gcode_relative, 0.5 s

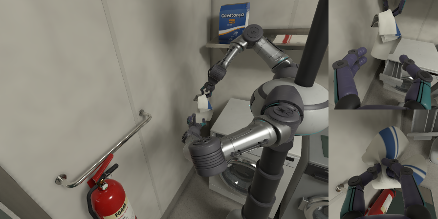R 378 -112 1319, 46 -18 -87, -89 -9 -45, 0, tips 0 -6 95, 8 3 97, -8 7 94. L 334 77 1295, 30 -94 -17, -95 -30 -5, 46, tips 0 29 96, 8 -28 97, -8 -28 97. Camera 38 680 1803, 53 -65 -54, -82 -56 -13

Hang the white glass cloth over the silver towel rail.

T1 G91 G1 X0.7 Y1.5 Z-0.1 A0.3 B-0.4 C-0.3 S0.0
T2 G91 G1 X0.4 Y-0.6 Z-1.1 A0.0 B0.0 C0.0 S46.1
